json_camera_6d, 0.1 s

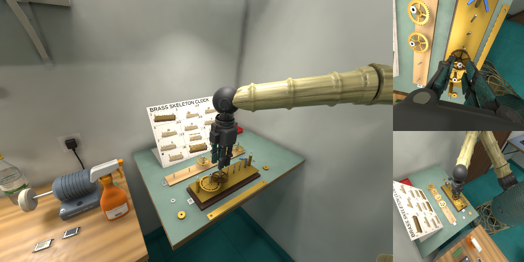R 92 111 582, 0 89 46, 53 39 -75, 26. Base. Camera 1350, 0 -89 -46
{"arm": {"position": [0.092, 0.111, 0.582], "rotation": [0.845, -0.245, 0.474, 0.534, 0.393, -0.749], "gripper": 0.026}, "base": [0.000, 0.000, 0.000]}

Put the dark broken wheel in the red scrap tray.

{"arm": {"position": [0.094, 0.132, 0.590], "rotation": [0.845, -0.246, 0.475, 0.535, 0.388, -0.751], "gripper": 0.026}, "base": [0.000, 0.000, 0.000]}
